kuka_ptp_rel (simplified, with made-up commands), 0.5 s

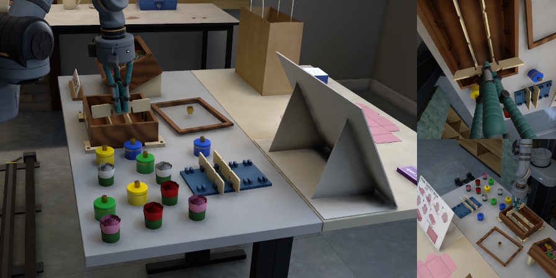R joints 40 -89 31 120 -15 30 -73, 415 142 897, 8 1 -100, 86 51 7, 9. Torso joints 774. Base. Camera 231 -1197 1435, 28 86 -42, 96 -29 5

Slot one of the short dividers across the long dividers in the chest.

PTP_REL {A1 -1.03, A2 2.95, A3 2.33, A4 -1.38, A5 5.19, A6 0.63, A7 -6.89}
GRIP(0.0)
